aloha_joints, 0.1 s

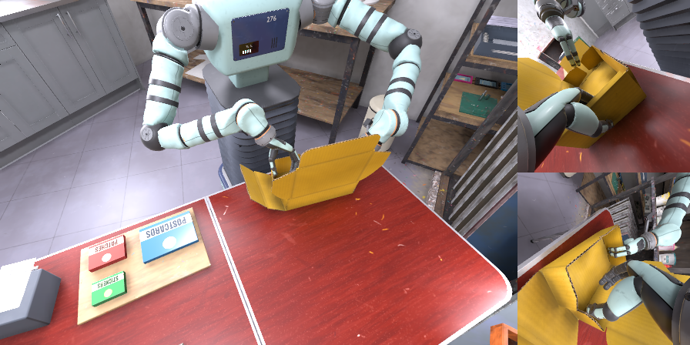R joints 36 40 -42 125 53 -82 2, 448 -83 82, 47 -17 -87, 21 97 -8, 38, tips 13 14 104, 17 65 105, 4 64 105. L joints 68 51 -76 87 -85 55 102, 491 118 25, 0 0 -100, 10 99 0, 5, tips 13 -36 103, 18 -53 104, 4 -54 104. Torso joints 186. Base. Camera 875 -333 636, -62 24 -75, 41 91 -5
[1.191, 0.898, -1.329, 1.512, -1.490, 0.958, 1.776, 0.06, 0.013, -0.036, 0.103, 0.018, -0.053, 0.104, 0.004, -0.054, 0.104, 0.623, 0.693, -0.739, 2.185, 0.931, -1.432, 0.037, 0.47, 0.013, 0.014, 0.104, 0.017, 0.065, 0.105, 0.004, 0.064, 0.105, 0.186, 0.000, 0.000, 0.000]

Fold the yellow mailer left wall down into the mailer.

[1.188, 0.897, -1.330, 1.510, -1.490, 0.956, 1.773, 0.00, 0.014, -0.046, 0.100, 0.018, -0.046, 0.102, 0.004, -0.049, 0.102, 0.635, 0.670, -0.708, 2.199, 1.020, -1.417, 0.091, 0.49, 0.013, 0.013, 0.104, 0.017, 0.066, 0.105, 0.004, 0.065, 0.105, 0.186, 0.000, 0.000, 0.000]
